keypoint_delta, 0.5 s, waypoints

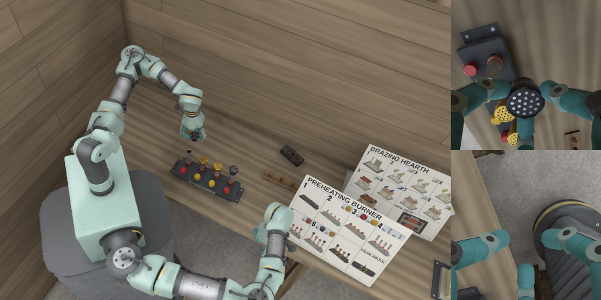R 270 1242 473, -1 100 0, -94 -1 -34, 36, tips 0 -26 146, 23 13 146, -23 13 147. L -11 1185 919, 9 100 4, 17 -5 98, 32, tips 0 23 147, 22 -12 146, -21 -12 146. Base. Camera 2232, 8 81 58, 99 -10 0

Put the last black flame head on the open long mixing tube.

R499500498506499506497500503t500500500i500500500m500500500 L481506455503501483501499513t500491497i489508495m508506496 B500500500
